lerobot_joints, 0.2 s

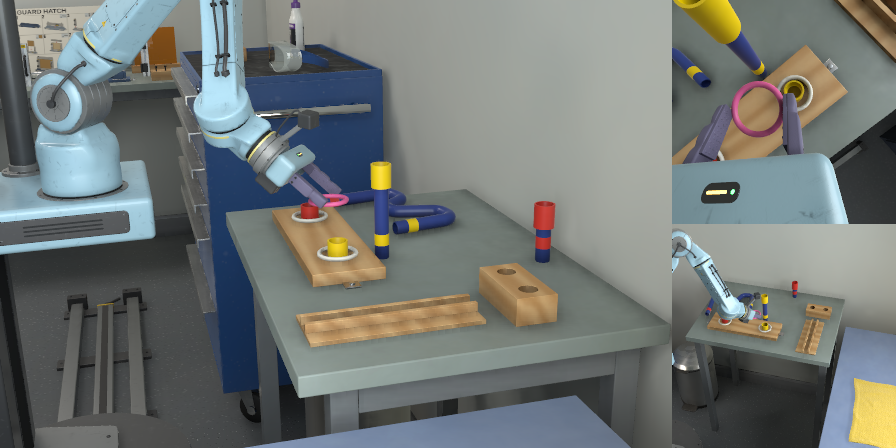R joints 31 41 -32 124 -30 -53 -133, 421 -427 104, 64 -43 -64, -52 -85 6, 62. Torso joints 504. Base. Camera 141 -1644 461, 23 92 -30, 97 -25 -3
{"j1.pos": 30.7, "j2.pos": 41.3, "j3.pos": -32.0, "j4.pos": 123.8, "j5.pos": -30.3, "j6.pos": -52.5, "j7.pos": -132.8, "grip.pos": 86, "t1.pos": 504.4, "forward.pos": 0.0, "left.pos": 0.0, "turn_left.pos": 0.0}

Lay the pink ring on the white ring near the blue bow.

{"j1.pos": 27.9, "j2.pos": 39.4, "j3.pos": -31.4, "j4.pos": 130.1, "j5.pos": -29.6, "j6.pos": -55.9, "j7.pos": -135.4, "grip.pos": 80, "t1.pos": 504.4, "forward.pos": 0.0, "left.pos": -0.2, "turn_left.pos": 0.0}
